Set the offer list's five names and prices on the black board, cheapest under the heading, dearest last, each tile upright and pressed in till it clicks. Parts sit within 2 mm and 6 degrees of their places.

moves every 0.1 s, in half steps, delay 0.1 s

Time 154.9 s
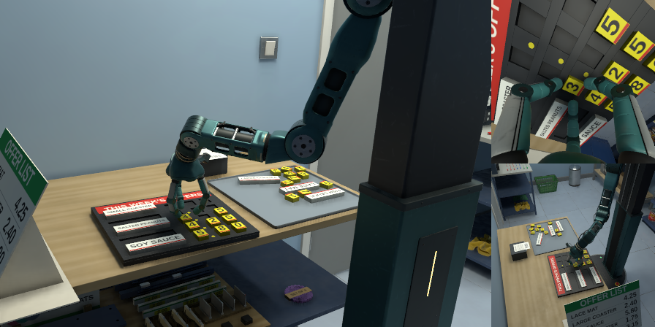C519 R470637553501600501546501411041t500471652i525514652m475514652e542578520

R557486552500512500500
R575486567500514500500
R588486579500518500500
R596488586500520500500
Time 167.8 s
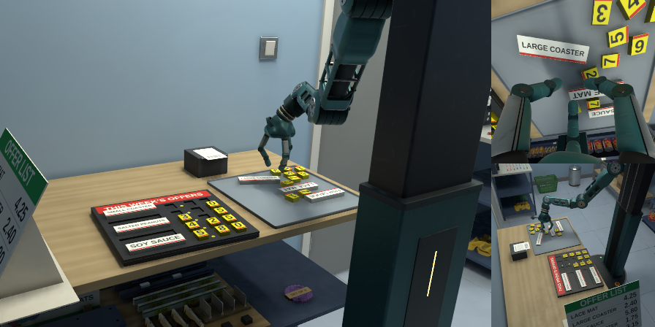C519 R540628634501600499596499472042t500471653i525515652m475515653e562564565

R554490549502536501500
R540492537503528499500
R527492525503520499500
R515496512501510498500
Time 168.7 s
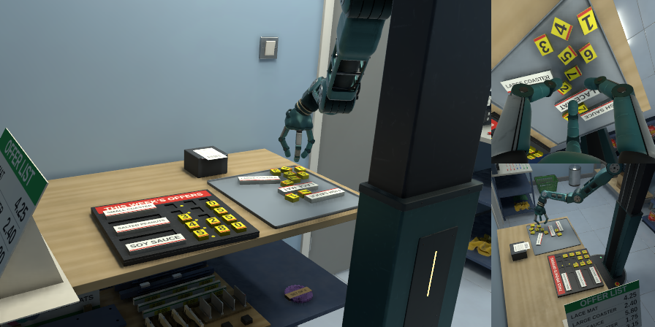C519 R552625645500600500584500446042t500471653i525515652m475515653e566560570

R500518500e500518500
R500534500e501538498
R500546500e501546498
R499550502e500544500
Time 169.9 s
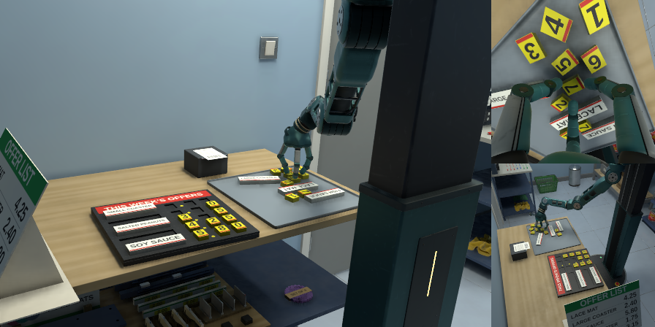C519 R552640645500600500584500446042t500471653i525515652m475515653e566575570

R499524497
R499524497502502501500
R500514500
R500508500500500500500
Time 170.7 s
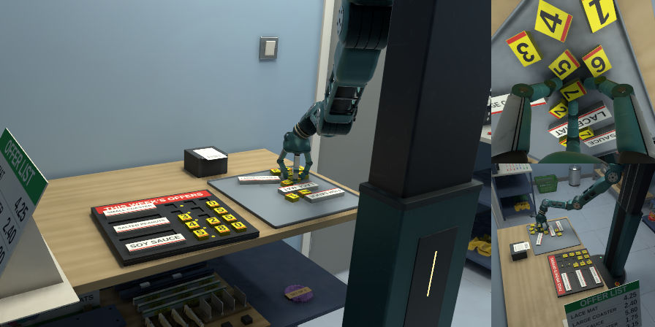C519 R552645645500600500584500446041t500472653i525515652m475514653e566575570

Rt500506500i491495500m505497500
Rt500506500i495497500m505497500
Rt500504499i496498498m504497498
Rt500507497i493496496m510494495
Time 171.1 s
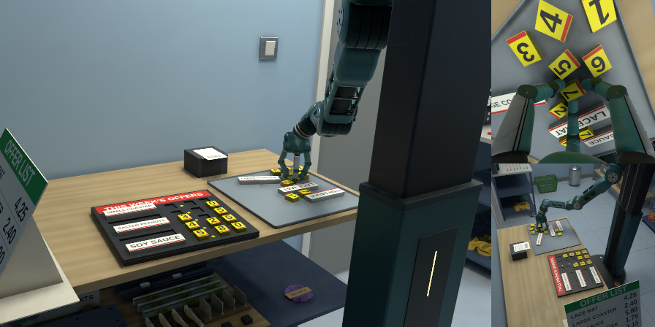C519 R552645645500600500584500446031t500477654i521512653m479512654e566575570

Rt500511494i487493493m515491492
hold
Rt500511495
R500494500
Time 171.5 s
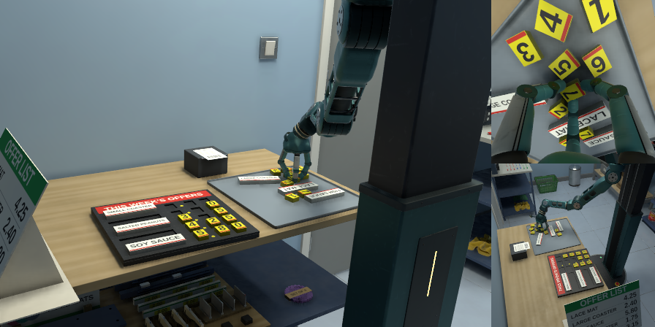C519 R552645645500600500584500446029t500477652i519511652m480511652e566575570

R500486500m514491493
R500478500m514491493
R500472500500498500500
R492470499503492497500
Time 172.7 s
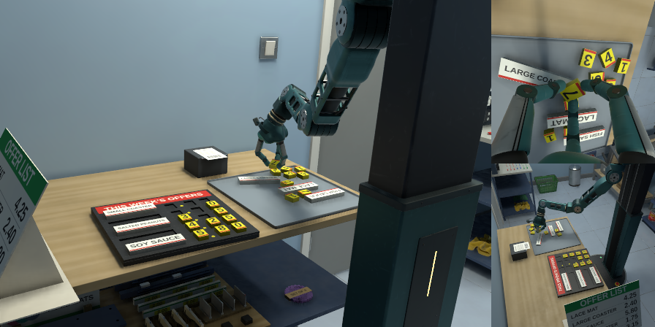C519 R530631645514595529596480521029t500477652i519511652m480511652e553576567

R425486488523418474500m513490493
R428488485521418474500m513490493
R430492482521418474500i489494495m513490493
R432494481519416473500m513490493
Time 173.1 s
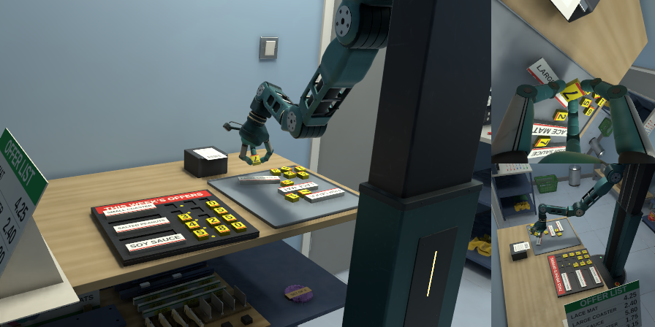C519 R514628643507586551561456566029t500477652i519511652m480511652e545577564

R436494478514416473500m513490493
R442494473512416475500m513490493
R446496468510416474500m513490493
R450498462508414473500m513489493
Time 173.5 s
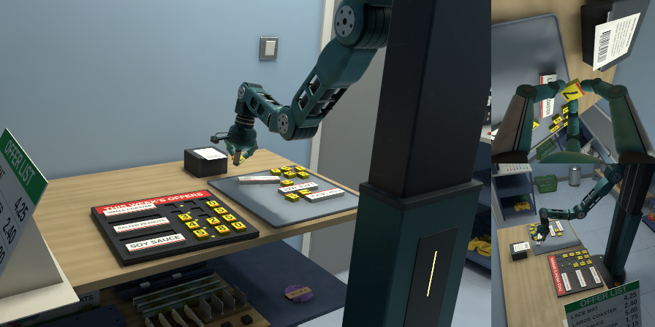C519 R501627637488581558501442581029t500477652i519511652m480511652e539577561

R455500455507414475500m513489493
R462502449506414474500m513489493
R464502443504414474500m513489493
R463504439501414475500m513489493
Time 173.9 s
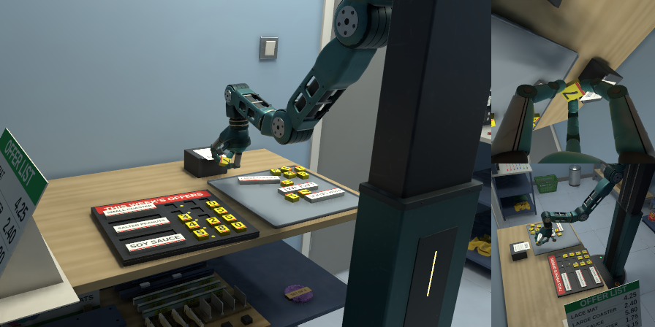C519 R491627626469583547442445560029t500477652i519511652m480511652e536579556

R465506435501414475500m513489493
R464510433500414472500m513489492
R463512430499414470500m513489492
R461512429499416470500m513489492
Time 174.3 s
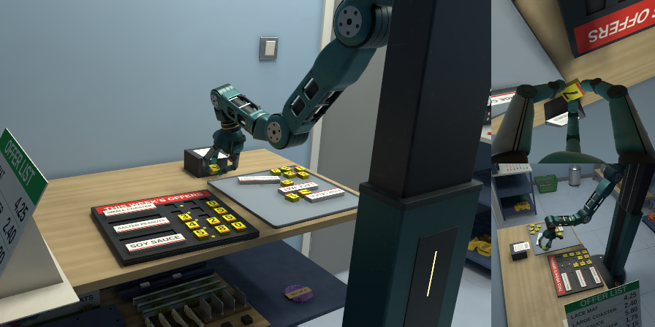C519 R483630611464590524408461510029t500477652i519511652m480511652e531580551

R460514427498416467500m513489493
R461514423498416465500m513489493
R465512424500418468500m513489493
R470512428501426470500m513489493
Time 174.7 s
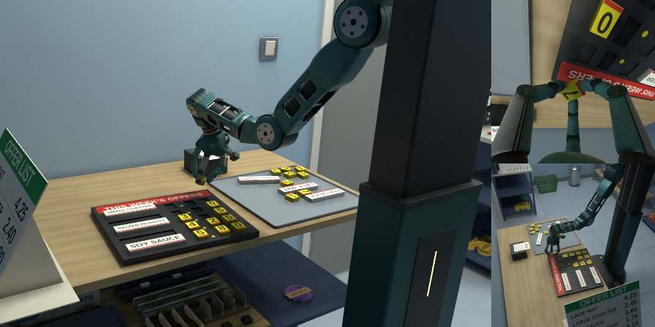C519 R475633595479598504414484452029t500477652i519511652m480511652e524579544

R474512434502432473500m513489493
R480510447502442477500m513489493
R485510460501456481500m513488493
R490512470501470487500i490494496m513488493
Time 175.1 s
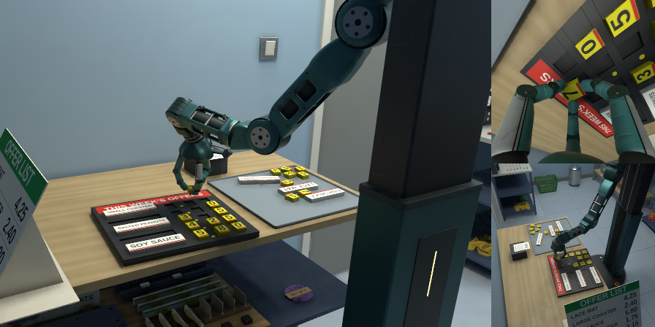C519 R470635583497600500441498420029t500477652i519511652m480511652e520579537

R494512483500480494500m513488493
R499516491501490498500m513488493
R499516497m513488492
R500514500500500500500m513488492
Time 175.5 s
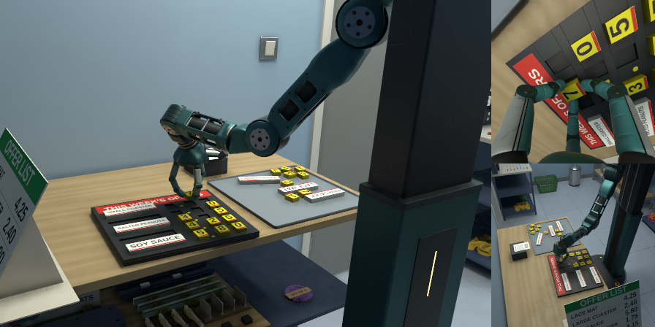C519 R470638580500600500448500414029t500477652i520511652m480511652e520580536

R500508500t499511495m513488492
R500504500m512488493
R500502500t499511495m512488493
Rt499511495m512488493
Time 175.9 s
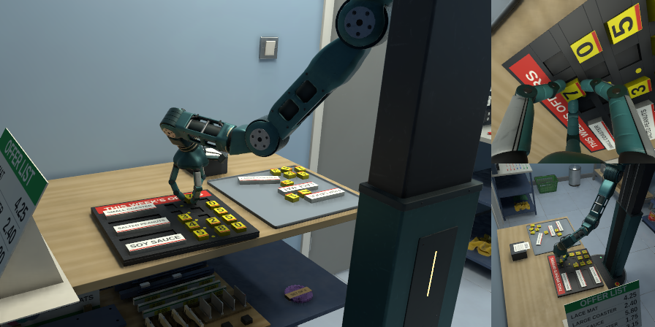C519 R470640580500600500448500414029t500477652i520511652m480511652e520579536

Rt499511495m512488493
Rt499511495m512488493
Rm512488493
Rm512488493
R499504502m512488493
R499506504501502498500m512488493
R501506503m512488493
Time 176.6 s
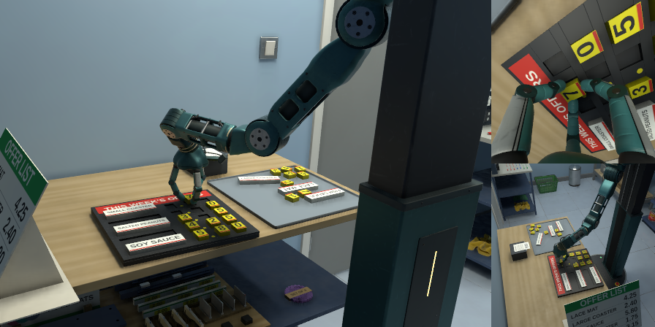C519 R469640581500600500448500415029t500477652i520511652m480511652e519579536

R500506500m512488493
R500506500i491495496m512488494
R500504500m512488494
Rm513488493
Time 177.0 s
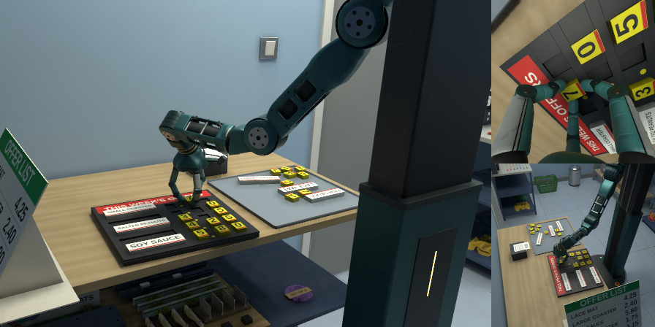C519 R470642581501600500448501415029t500477652i520511652m480511652e519579536

R500502500t499512495m513487492
Rt499512495m513487492
Rm512488493
Rt499507498i495497498m507492496
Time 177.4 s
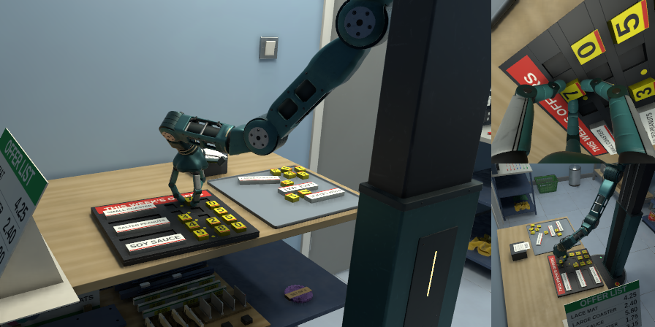C519 R470642581501600500448501415029t500478652i520511652m480511652e519579536

Rt500502499i498499499m503497499
R500502500t500499500i501500500m499500500
hold
R500504500t500499500i502501500m498501500
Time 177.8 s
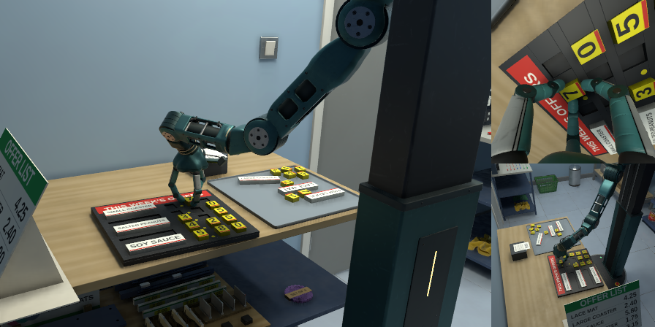C519 R470642581501600501448501415032t500475652i521512652m479512652e519579536

Rt500498500i502501500m498501500
R500500500t500497499i504502500m496502500
R500494500t500496499i504503500m496502500
R500488500t500498499
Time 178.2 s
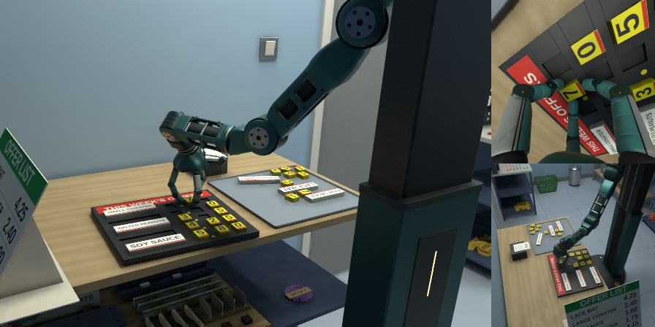C519 R469641581501600500448501415038t500472652i524514652m476514652e519579536

R500484500t500499500
R502482501t500500501
R500484500t500499501
R502488501
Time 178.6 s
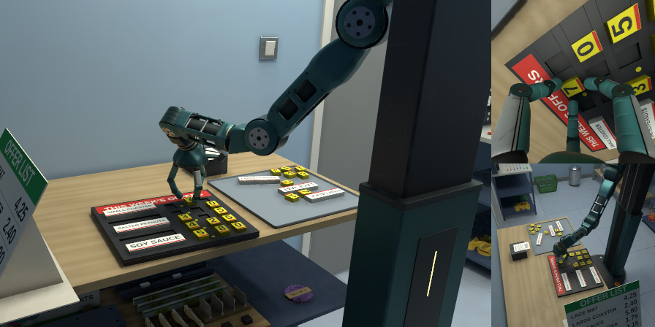C519 R470638581501600501448501415041t500471652i525515652m475515652e519579536

R510486506
R524486511500498500500
R542484518500496500500
R559482525498494499500
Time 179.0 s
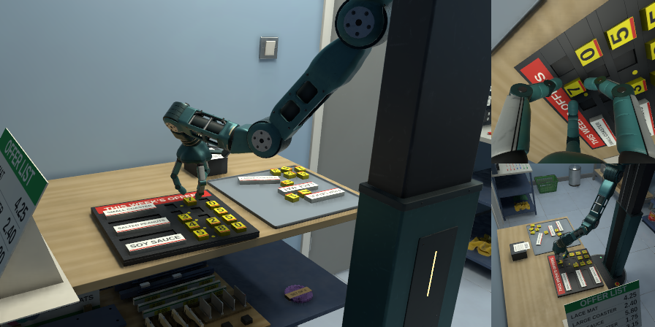C519 R475635583500600501449501414042t500471652i525515652m475515652e523582536

R580482531498492499500
R596484535500490500500
R605488538500490500500
R610492538500490500500
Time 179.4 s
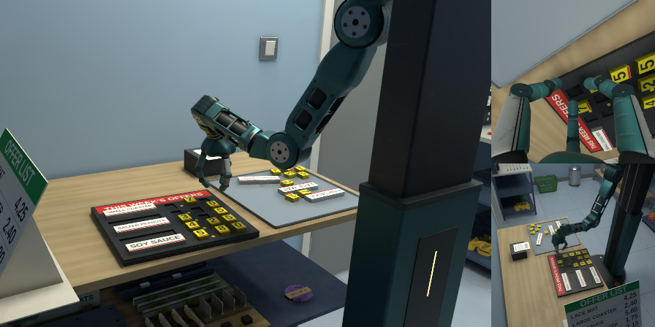C519 R494631590500600500455500411042t500471652i525515652m475515652e537588535

R612496537500490500500
R615500535500490500500
R616506534501488498500
R612510532501490498500
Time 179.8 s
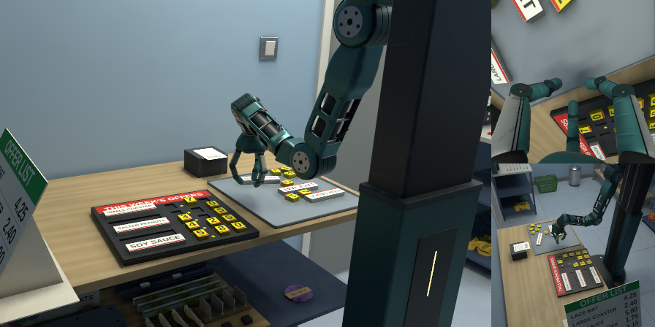C519 R520631598500600499462500407042t500471652i525515652m475515652e551593531

R603514529500492500500
R593516525500492500500
R576518519503492499500
R559518514503494499500
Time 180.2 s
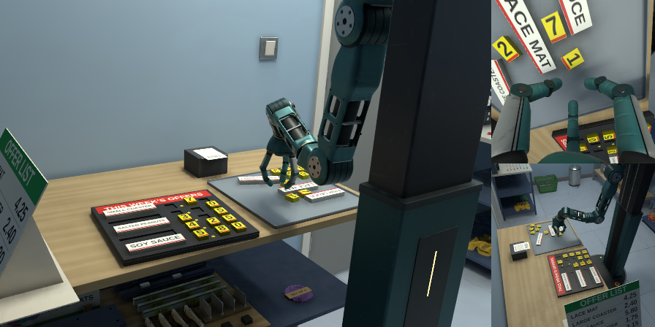C519 R540635603500600500468500405042t500471652i525515652m475515652e559595528

R541516509
R528516506
R514516503
R504516500
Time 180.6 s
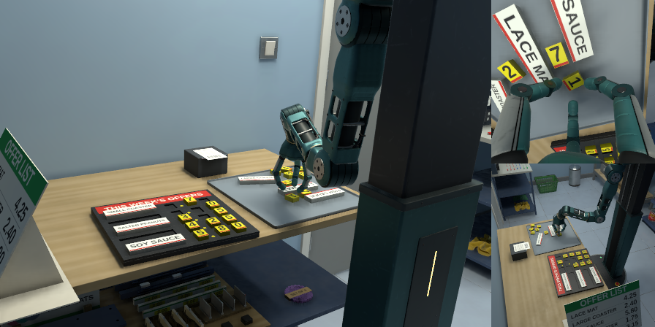C519 R547638604500600500469500405042t500471652i525515652m475515652e561595526

R500512500
R498508499
hold
R500502500
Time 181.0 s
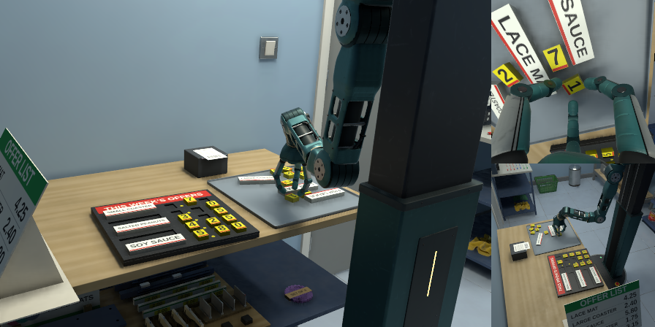C519 R547640604500600500469500405042t500471652i525515652m475515652e561595526

hold
R500500500
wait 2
R500510500
R500522500
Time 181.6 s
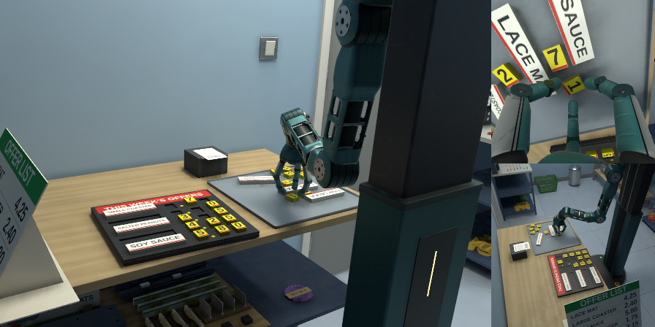C519 R547641604500600500469500405042t500471652i525515652m475515652e561595525

R500522500500502500500
R500516500
hold
hold
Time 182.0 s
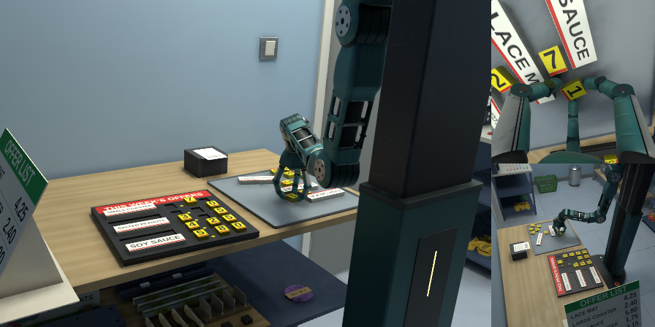C519 R547645604500600500469500405042t500471652i525515652m475515652e561595525

hold
Rt500505500i496498500m504498500
Rt500510500i491495500m509495500
Rt500502500i498499500m502499500
Rt500504498i493496497m507496497
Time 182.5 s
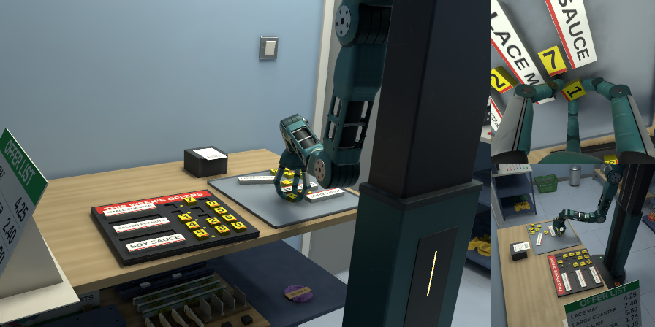C519 R547645604500600500469500405032t500476653i521512653m479512653e561595525

Rt500508496i489494494m511494494
Rt500510495i488493494m512493494
R500498500t500510496i490494496m512493495
R500492500i494496498
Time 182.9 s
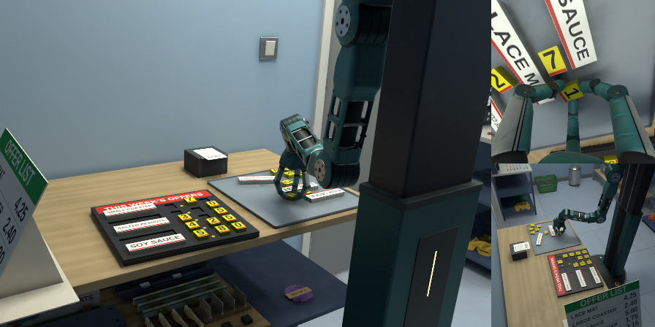C519 R547644604500600500469500405027t500477651i517510650m480511651e561595525

R500482500
R498472499m511492495
R494470500497504503500
R485472501495510507500t500506498i498498499m507494497
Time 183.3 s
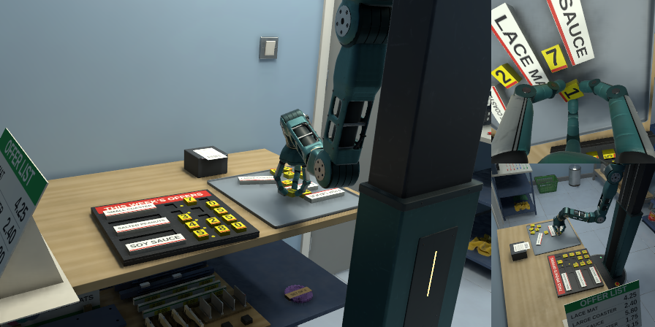C519 R546639604499600500468499405027t500477651i517510650m480511651e561595526

R473476498494522515500m507494497
R458478497491536522500i498498499m507494497
R444478496487548529500i498498499m507494497
R430478492484558537500i498498499m507493497
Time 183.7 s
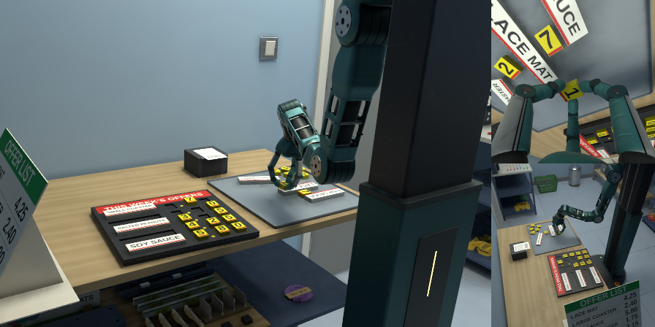C519 R537634603483598496446487417028t500477652i518510651m480512651e559594531

R423476488482566542500i498498499m507493497
R421478483481570544500i498498499m507493496
R418482479482572547500t500507497i497497499m507492496
R418486479480574546500i497497499m507492496
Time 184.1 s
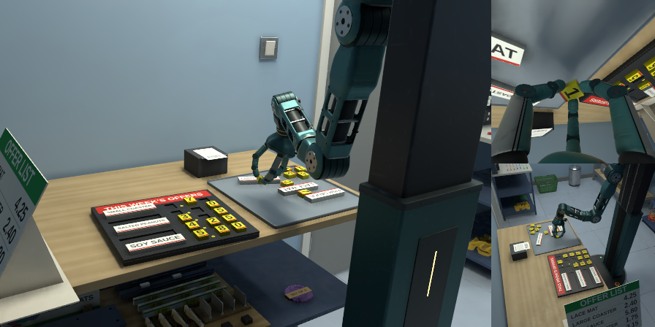C519 R518629600450587502422456456028t500477652i518510651m480511651e557593533

R420488480478576541500i497497499m507492496
R422492481476576536500t500508497i496496498m508491495
R424494480473578532500t500509496i494495497m509490494
R429496477470576529500t500510496i494495497m510489494
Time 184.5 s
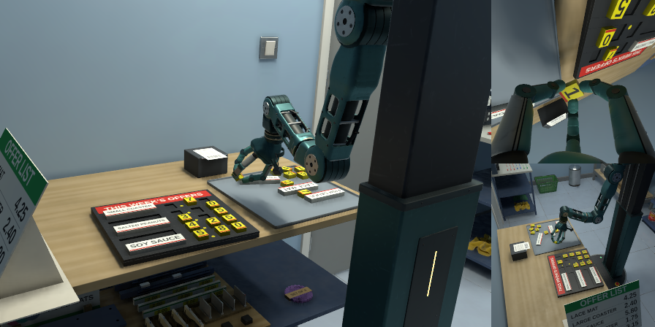C519 R501627596434572522428431511027t500477651i517510651m480511651e556594530

R435498473465574523500i494495497m510489494
R439502470462572520500i495495497m510489494
R444504468459572517500i495495497m510489494
R450506462454572513500i495496497m510489494
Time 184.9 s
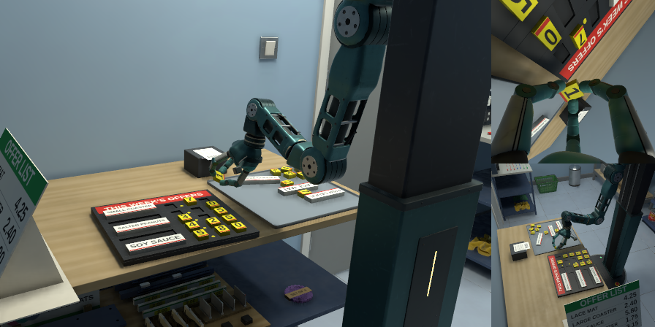C519 R487627590440571538459432561027t500477651i517510651m480511651e553594529

R457506456450570507500i496496498m509489495
R465508450446568501500i496496498m509489494
R476510446443568493500t500511496i496496498m509489494
R486512441442566484500i496496498m510488494
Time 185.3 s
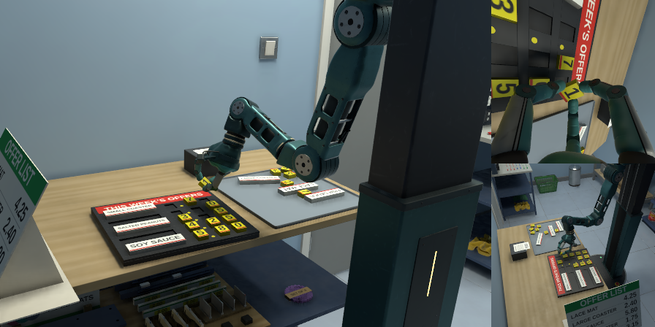C519 R480629579459585534502463593027t500477651i517510651m480511651e548592531

R494516438445562475500i496496498m510488494
R503516437453554471500i496496498m510488494
R507516443462546470500t499510496i496496498m510488494
R508516452470538473500i497496498m509488494
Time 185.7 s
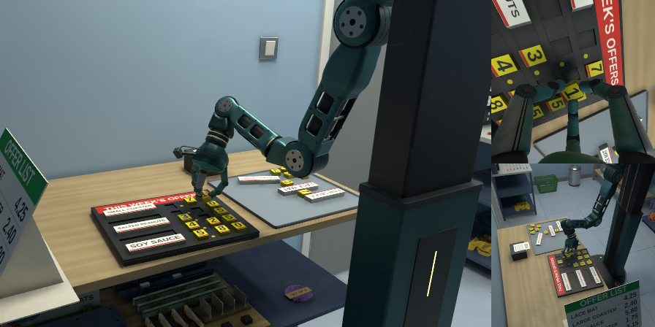C519 R480633565488598512537493593027t500477652i517510651m480511651e542591533

R507516464477530481500i497496498m509488494
R505516476485520488500t499509496i499497499m508489495
R503516486490510492500t499507497i501498500m506492496
R502516494i501498500m506492496
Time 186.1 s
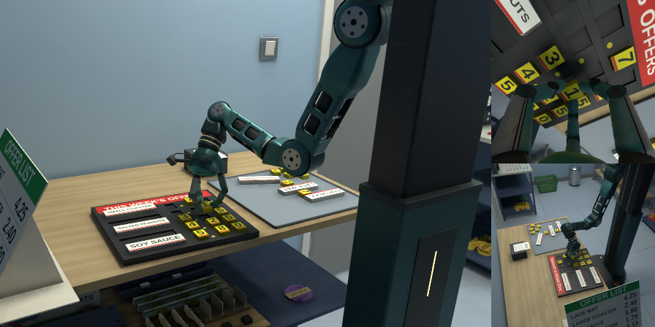C519 R481637559500600500551500586028t500477652i518510651m480511651e541590533

R500516500t499508497i500498500m506492497
R502512501i500498500m506492497
R502506501i500497500m507492497
Ri500497500m507491496
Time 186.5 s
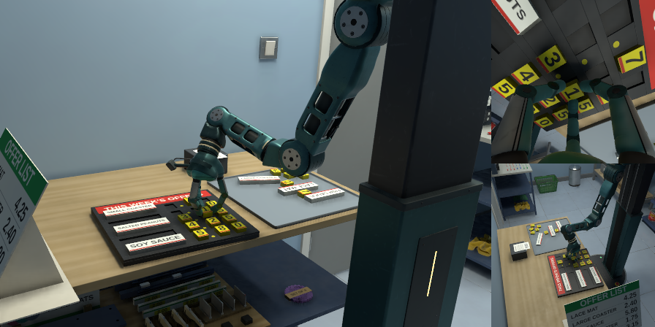C519 R482639559500600500551500586028t500477652i518511651m480512651e541590533

R500502500i500497500m507491496
Ri500497499m507491496
Rt499508497i500497499m507491496
Rt499508497i500497499m507491496
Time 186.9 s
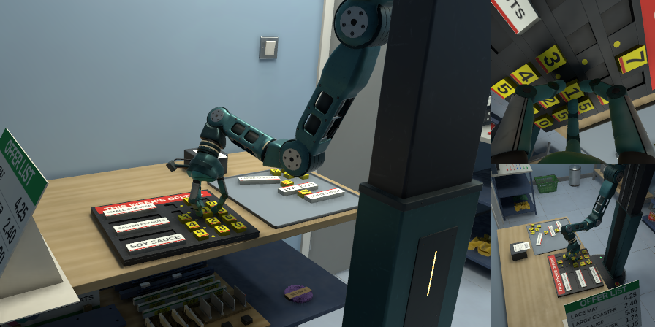C519 R481640559500600500551500586028t500477652i518510651m480512651e541590533

R500500500500502500500t499508497i500497500m507491496
Rt499508497i500497500m507491496
Rt499508497i500497500m507491496
R499500502500498500500t499508497i500497499m507491496
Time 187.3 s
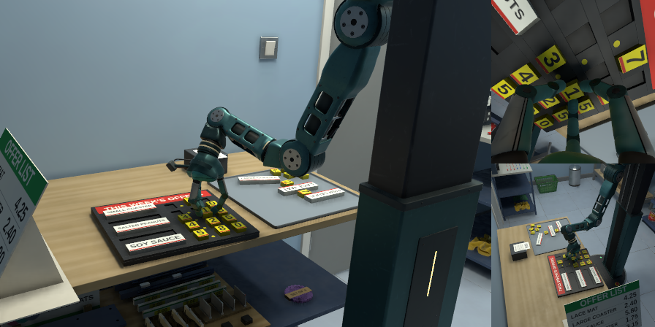C519 R482640559500600500552500586028t500477652i518511651m480512651e541590533

R497502501499494497500t499508497i500497499m507491496
R497504501497494497500t499508497i500497499m507491496
R500506500499498497500t499508497i500497500m507491496
R502508501t499508497i500497500m507491496
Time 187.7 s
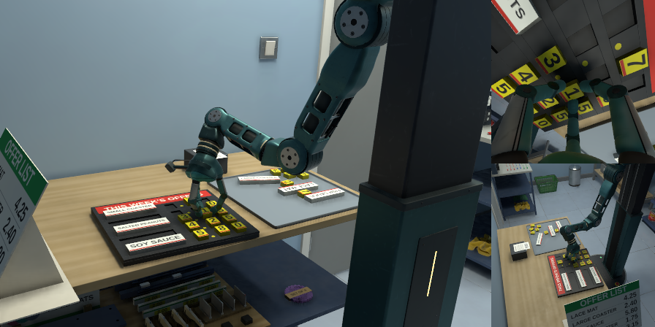C519 R481641559502600499549500587028t500477652i518510651m480512651e540590534

R500506500t499508497i500497500m507491496
R500504500t499508497i500497499m507491496
Rt499508497i500497499m507491496
Rt499508497i500497500m507491496
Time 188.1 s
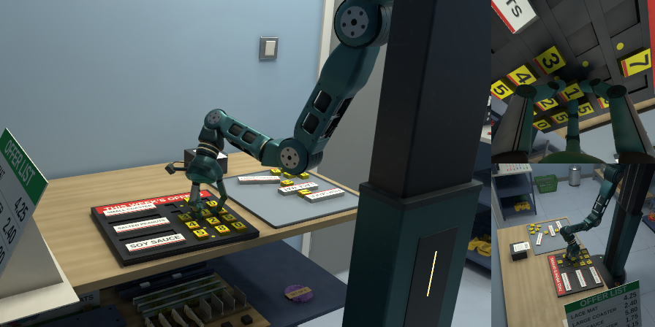C519 R481642559502600499549500587028t500477652i518510651m480512651e540590534

Rt499508497i501497500m507491496
Rt499508497i500497500m507491496
R500500500t500504498i500499499m504496498
R500502500t500500499i500500499m501500500
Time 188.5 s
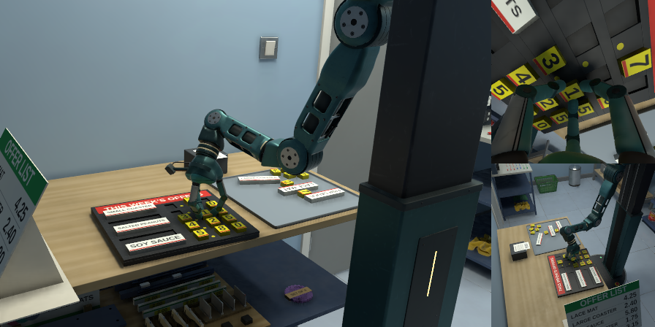C519 R481642559502600499549500587028t500477652i518511651m480512651e540590534

Rt500499500i501501500m499500500
R500502500t500499500i502501500m499501500
Rt500498500i503501500m498501499
Rt500497500i503502500m498501500
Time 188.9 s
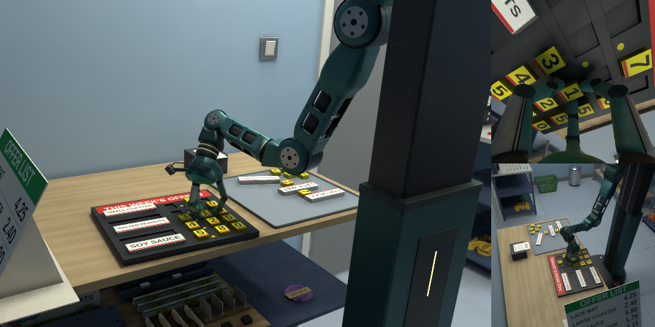C519 R481642559502600499549500587032t500475652i520511651m478513652e540590534

R500496500m498501500
R500488500i503501500
R500484500i502501501
R500484500t500499501i502501501m499501501
